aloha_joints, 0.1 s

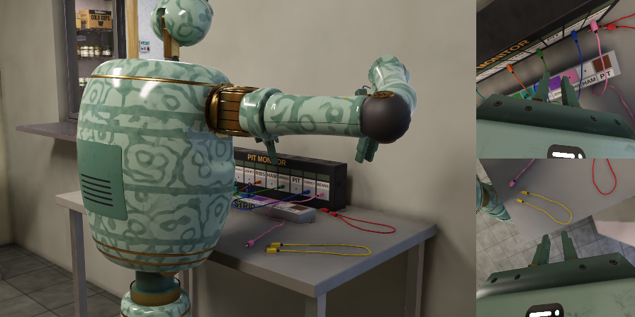R joints 91 87 -68 120 146 -111 -7, 371 -365 1084, 6 29 -96, 98 -22 -1, 23. L joints 101 25 -99 84 105 -86 48, 595 109 990, 29 -5 -95, -61 -78 -15, 23. Torso joints 328. Base. Camera -782 -1026 1311, 72 68 -18, 69 -73 0
[1.759, 0.438, -1.723, 1.472, 1.833, -1.497, 0.833, 0.21, 1.586, 1.524, -1.194, 2.086, 2.541, -1.939, -0.118, 0.21, 0.328, 0.000, 0.000, 0.000]

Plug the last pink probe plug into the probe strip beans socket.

[1.759, 0.424, -1.717, 1.517, 1.898, -1.546, 0.746, 0.21, 1.586, 1.525, -1.194, 2.085, 2.541, -1.938, -0.118, 0.21, 0.328, 0.000, 0.000, 0.000]
